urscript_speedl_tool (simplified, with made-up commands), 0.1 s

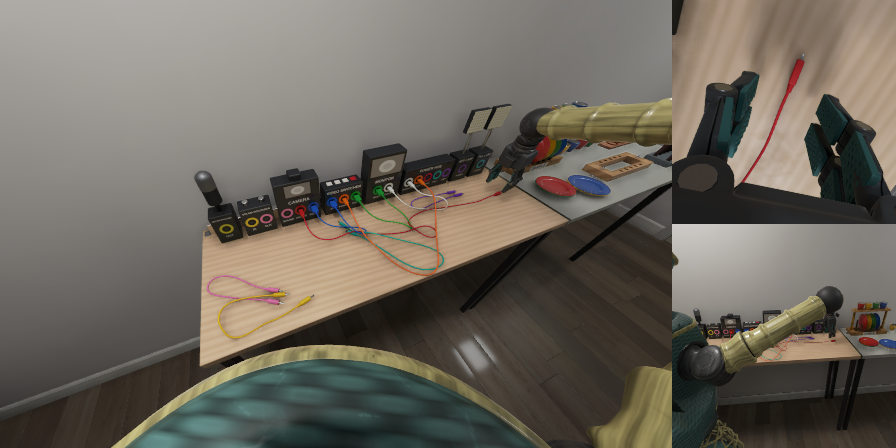R 626 497 709, 11 98 14, 49 7 -87, 56. Base. Head 5 46. Camera 1415, 0 72 70, 100 0 0

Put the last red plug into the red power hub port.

speedl(in_tool([0.002, 0.003, 0.063, -0.17, 0.02, 0.19]), a=5)
rq_move(128)
set_base([0.000, 0.000, 0.00])
set_head([0.00, 0.00])
